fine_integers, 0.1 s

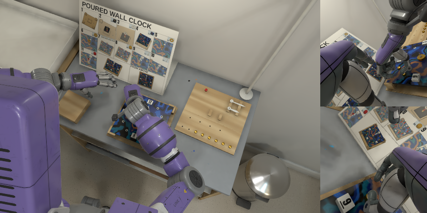R 544 1 39, 12 7 -99, 87 47 13, 11, tips 18 28 107, 17 65 108, 6 43 74, -10 41 66. L 512 100 139, 21 -31 -93, -53 76 -37, 96, tips 15 9 124, 21 -102 125, 4 -102 125, -12 -103 122. Base. Camera 152 -238 1033, 37 11 -92, 28 -96 0
54371,87,3948,15700,26406,1812,1076,1760,2849,10667,1738,6520,10817,587,4330,7385,-965,4063,6625,51174,9975,13886,-8903,28396,-5514,9596,1524,872,12404,2140,-10228,12541,405,-10221,12548,-1248,-10290,12162,0,0,0

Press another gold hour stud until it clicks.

54375,103,3264,15681,26390,1845,1067,1749,2812,10667,1744,6569,10806,625,4373,7350,-963,4062,6635,51166,9961,13897,-8900,28395,-5515,9600,1519,842,12444,2136,-10219,12558,407,-10190,12547,-1246,-10259,12158,21,1,1
